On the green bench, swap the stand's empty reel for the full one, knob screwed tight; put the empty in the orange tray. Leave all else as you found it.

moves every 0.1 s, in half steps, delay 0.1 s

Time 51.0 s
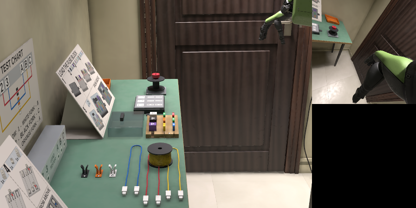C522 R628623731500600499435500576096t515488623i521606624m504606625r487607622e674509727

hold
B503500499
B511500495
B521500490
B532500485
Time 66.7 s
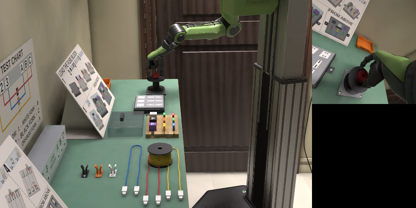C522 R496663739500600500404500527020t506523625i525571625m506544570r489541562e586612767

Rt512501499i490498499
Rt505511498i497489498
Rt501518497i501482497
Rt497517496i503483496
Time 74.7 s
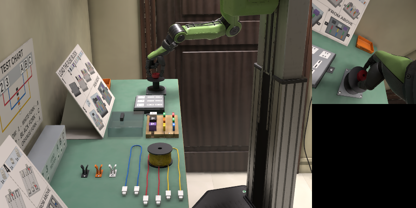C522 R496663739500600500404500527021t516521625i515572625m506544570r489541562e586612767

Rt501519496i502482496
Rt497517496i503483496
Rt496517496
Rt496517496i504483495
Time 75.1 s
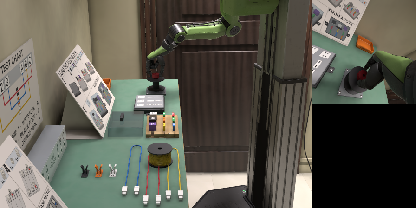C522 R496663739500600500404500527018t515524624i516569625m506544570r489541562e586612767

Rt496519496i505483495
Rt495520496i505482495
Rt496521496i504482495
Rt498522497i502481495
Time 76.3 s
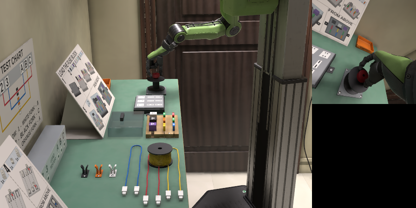C522 R495663740500600500404500527015t499526625i531568625m506544570r489541562e586612767

Rt518493499i483506500
Rt512501499i490498500
Rt505510498i498489498
Rt502517497i502482497
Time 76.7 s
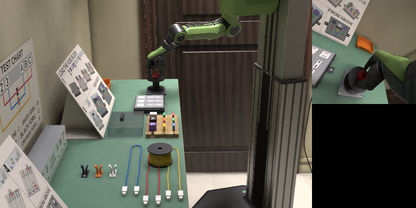C522 R496663739500600500404500527020t517522624i515570625m506544570r489541562e586612767

Rt497518497i503483496
hold
Rt496517496i503483495
Rt496518496i504483495
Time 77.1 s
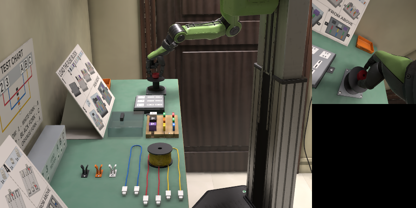C522 R496663739500600500404500527018t514524625i517569625m506544570r489541562e586612767

Rt496519496i505482495
Rt496521496i504482495
Rt498522497i503481495
Rt500522497
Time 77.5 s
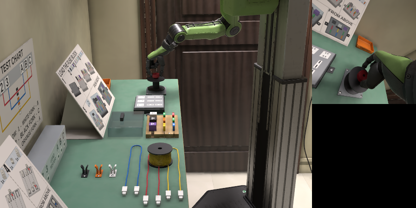C522 R496663739500600500404500527014t505526625i526565625m506544570r489541562e586612767

Rt502522497i498482495
Rt496505500i504497500
Rt495502500i504500500
Rt495500499i504503500
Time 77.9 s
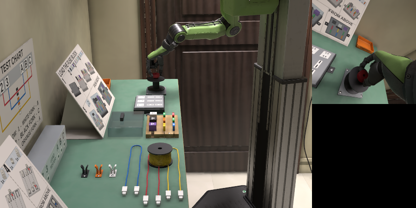C522 R496662739500600500404500527009t497529625i533561625m506544570r489541562e586612767

Rt499498500i501505500
Rt507494500i494508500
Rt515491500i485509500
Rt519492500i482507500
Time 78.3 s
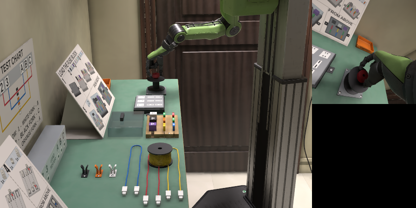C522 R496663739500600500404500527018t503524625i527570625m506544570r489541562e586612767

Rt514497499i487501500
Rt508507499i495493499
Rt502516497i500484497
Rt501519496i502482496
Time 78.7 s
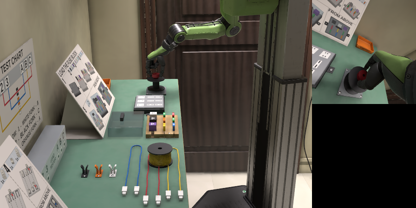C522 R496663739500600500404500527018t516523625i515569625m506544570r489541562e586612767

Rt497517496
Rt497517496i504483496
Rt496518496i504483495
Rt496519496i505483495
Rt496520496i505482495
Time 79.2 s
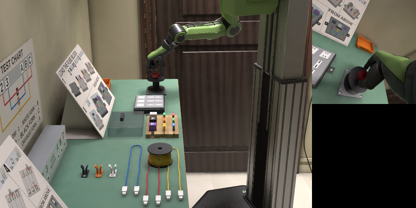C522 R496663739500600500404500527017t512524625i518568625m506544570r489541562e586612767

Rt497522496i504482495
Rt499523497i502481495
Rt501523497i499482495
Ri497482495
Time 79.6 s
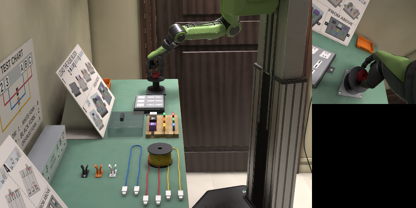C522 R496662739500600500404500527010t501528625i529562625m506544570r489541562e586612767

Rt496503500i504499500
Rt495500500i505503500
Rt497499500
Rt503496500i498507500
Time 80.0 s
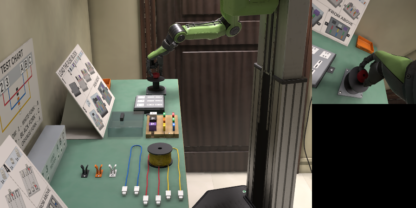C522 R496663739500600500404500527010t496529625i534562625m506544570r489541562e586612767

Rt512492500i489509500
Rt519491500i482509500
Rt517495499i484504500
Rt510503499i491496499
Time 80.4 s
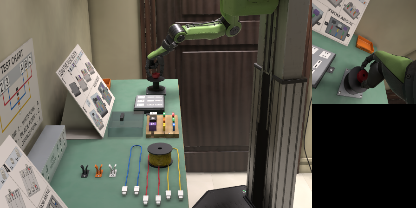C522 R496663739500600500404500527023t510521625i520573625m506544570r489541562e586612767

Rt504512498i498487498
Rt501518496i502482496
Rt497517496i503483496
hold
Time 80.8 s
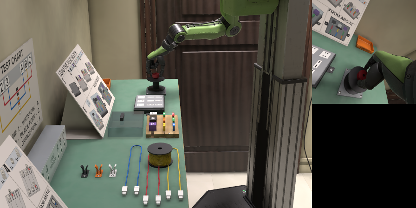C522 R496663739500600500404500527017t516524624i515568625m506544570r489541562e586612767

Rt497517496i504484495
Rt496518496i504483495
Rt496520496i505483495
Rt497521496i505482495
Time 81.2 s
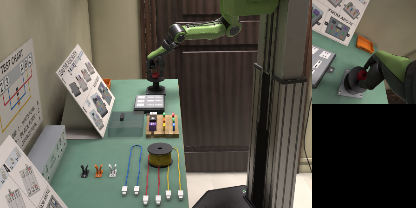C522 R495663739500600500404500527017t511524624i519567625m506544570r489541562e586612767

Rt498522497i503482495
Rt500522497i500481495
Rt503522498
Rt496505500i504498500
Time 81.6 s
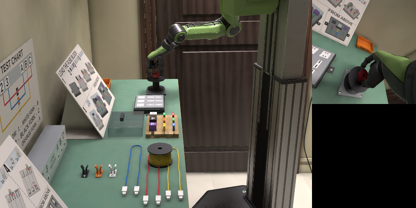C522 R496663739500600500404500527010t500528624i529562625m506544570r489541562e586612767

Rt496501500i505501500
Rt496500499i504503500
Rt500497500i500505500
Rt508493500i492508500
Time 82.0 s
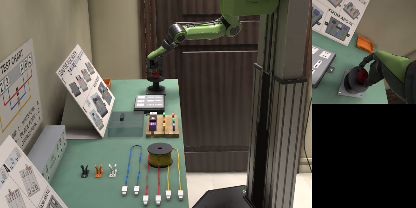C522 R496663739500600500404500527010t495529624i534563625m506544570r489541562e586612767

Rt517491500i485509500
Rt519493500i482507500
Rt513499499i488500500
Rt507509499i496491499
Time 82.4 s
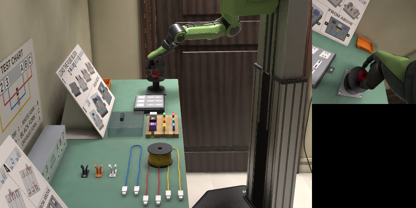C522 R496663739500600500404500527023t513521625i517573625m506544570r489541562e586612767

Rt502516497i501483497
Rt501518496i502482496
Rt497516496i503483496
Rt496517496
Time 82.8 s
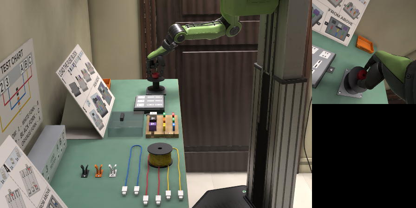C522 R496663739500600500404500527017t516524624i515568625m506544570r489541562e586612767

Rt496518496i505483495
Rt496519496i505483495
Rt496520496i505482494
Rt498521497i504482495
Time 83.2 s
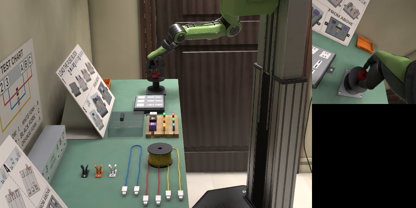C522 R496663739500600500404500527016t509524624i521567625m506544570r489541562e586612767

Rt499522497i502481495
Rt501522497i499482495
Rt504521497i496483495
Rt496502500i504500500
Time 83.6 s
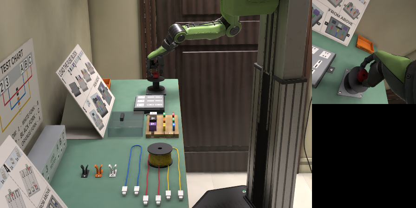C522 R496663739500600500404500527008t499530624i531561625m506544570r489541562e586612767

Rt495499500i504503500
Rt498498500i503505500
Rt505494500i496508500
Rt514491500i487509500
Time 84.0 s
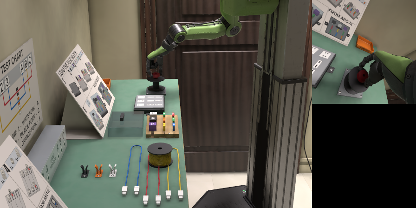C522 R496663739500600500404500527011t495529624i534565625m506544570r489541562e586612767

Rt519491500i482508500
Rt516496499i486503500
Rt509505499i493494499
Rt503514498i499486498
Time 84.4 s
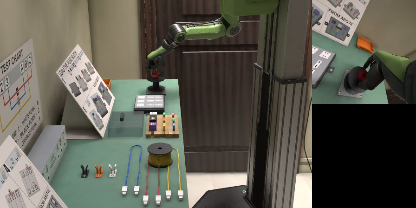C522 R495663739500600500404500527021t516522624i515572625m506544570r489541562e586612767

Rt501518497i502482497
Rt497517496i503483496
hold
Rt496517496i504483495
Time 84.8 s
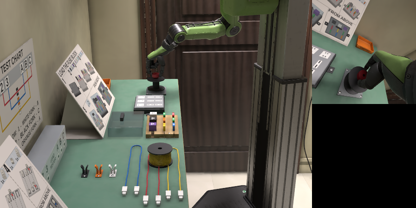C522 R496663739500600500404500527017t515524624i515569625m506544570r489541562e586612767

Rt496518496i505483495
Rt496520496i505482495
Rt497521497i504482495
Rt498522497i502481495
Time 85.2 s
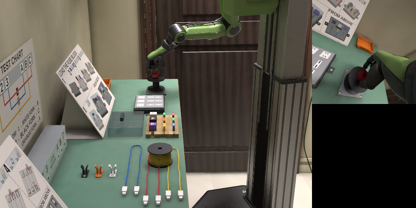C522 R496663739500600500404500527015t507525624i523567625m506544570r489541562e586612767

Rt501522497
Rt504522497i498482495
Rt496504500i504498500
Rt495501500i505502500
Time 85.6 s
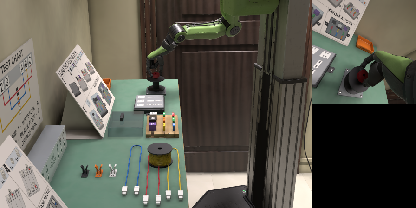C522 R496662739500600500404500527008t499530625i531561625m506544570r489541562e586612767

R498502500t496499500
Rt502496500i499506500
Rt511492500i491509500
Rt518490500i483509500
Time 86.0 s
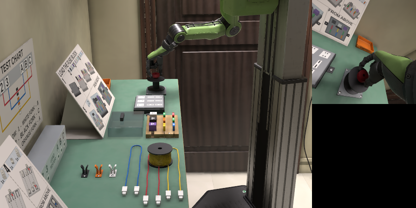C522 R495663739500600500404500527012t497528625i533566625m506544570r489541562e586612767

Rt518493500i483506500
Rt512501499i490498499
Rt505511498i497489498
Rt502518497i502482497
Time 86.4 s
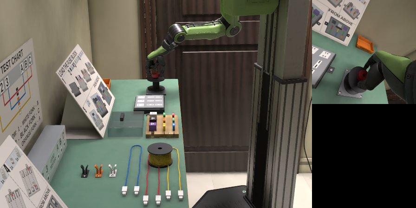C522 R495663739500600500404500527021t516522624i515571625m506544570r489541562e586612767

Rt497517496i503483496
Ri503483496
Rt496517496i503483495
Rt496518496i504483495
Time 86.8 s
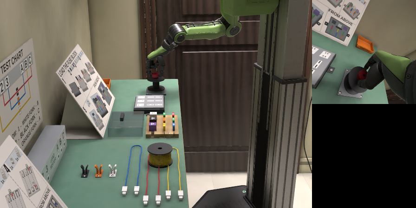C522 R495663739500600500404500527018t514524624i516568625m506544570r489541562e586612767

Rt496519496i505482495
Rt497521496i505482495
Rt498522497i503482495
Rt500522497i501482495
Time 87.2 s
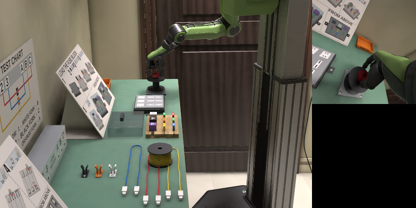C522 R496663739500600500404500527014t506526624i525566625m506544570r489541562e586612767

Rt502522497i498482495
Rt507517499i497486497
Rt504510500i498492498
Rt498502500i502500500
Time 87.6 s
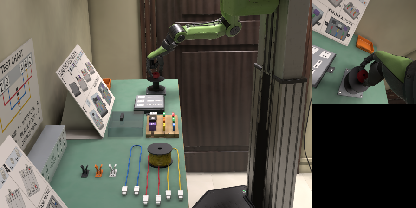C522 R496662739500600500404500527008t499530625i531561625m506544570r489541562e586612767

Rt495500499i504503500
Rt498497499i501506500
Rt507493500i494509500
Rt515491500i486509500
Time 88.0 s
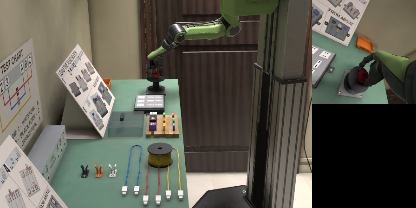C522 R495663739500600500404500527012t496528624i534565625m506544570r489541562e586612767

Rt517492500i484507500
Rt498501500i501499500
Rt503500500i498501500m500500503r500499502
Rt505499500i495501500m500499504r501499504
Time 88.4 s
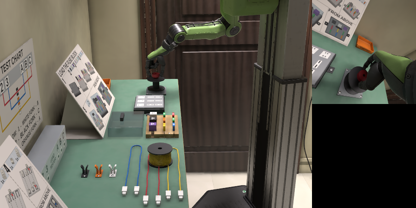C522 R495663739500600500404500527022t507521625i523572625m506544571r489541563e586612767

hold
Rt504505500i495501500m500500501
Rt501507500i498496500
hold
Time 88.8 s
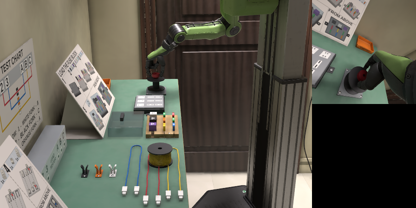C522 R496663739500600500404500527022t515522625i515574625m506543574r490540566e586612767

Rt500501499i500495500
Rt500504499i500498500
Rt501509498i501494499m500500499r500500499
Rt501513497i501491498m500500497r500500497
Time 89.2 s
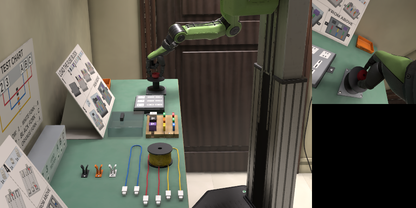C522 R496663739500600500404500527019t515523625i515570626m506543574r490540566e586612767

hold
Rm500500497r500500497
Rm500500497r500500497
Rm500500497
Rt500512498m500500497r500500497
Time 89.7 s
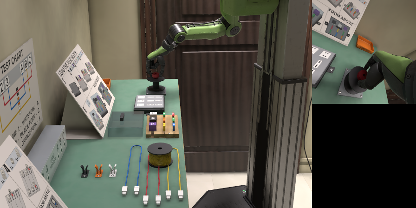C522 R496663739500600500404500527018t515524624i515570625m506544569r490541562e586612767

hold
Rm500500497r500500497
hold
Rm500500497r500501498
